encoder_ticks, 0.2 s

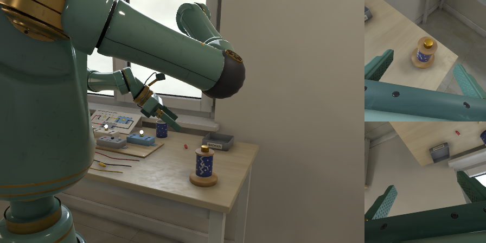R joints 71 10 -60 100 75 -106 76, 536 48 372, 53 34 -78, -50 87 4, 110. L joints 40 43 -69 128 28 -80 -99, 443 98 215, 71 -29 -64, -39 -92 0, 110. Torso joints 372. Base. Camera 8 -725 477, 47 84 -27, 88 -48 3
2856,2165,1360,3180,2904,844,2916,110,2498,2532,1261,3510,2372,1136,923,110,372,0,0,2048

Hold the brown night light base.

2883,2171,1347,3189,2923,839,2936,110,2512,2537,1255,3527,2375,1120,936,110,349,0,0,2048
